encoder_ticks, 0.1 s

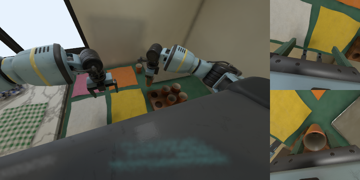R joints 76 41 -68 94 70 -95 -5, 495 -244 133, 0 0 -100, 80 -60 0, 59. L joints 107 21 -101 101 -88 80 -100, 429 52 189, 0 0 -100, 0 -100 0, 110. Torso joints 494. Base. Camera 114 -21 608, 56 -17 -81, -29 -96 0
2918,2520,1273,3117,2849,970,1988,59,3265,2287,896,3198,1042,2954,906,110,494,0,0,2048

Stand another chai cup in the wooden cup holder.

2895,2575,1273,3226,2859,968,1946,56,3265,2287,896,3198,1042,2954,906,110,494,0,0,2048
